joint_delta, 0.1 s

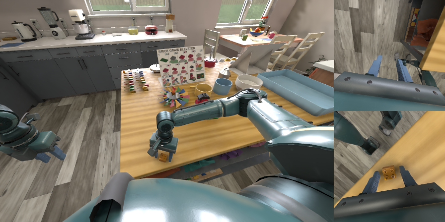R joints 69 37 -97 113 77 -75 -67, 332 -92 820, -15 11 -98, 58 81 0, 56. L joints 105 62 -117 112 91 -76 38, 417 295 931, 0 1 -100, -17 -99 -1, 41. Torso joints 406. Base. Head -20 44. Camera 107 -28 1338, 68 -25 -69, -34 -94 0

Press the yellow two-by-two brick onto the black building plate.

R500501501501500500503461 B500500500
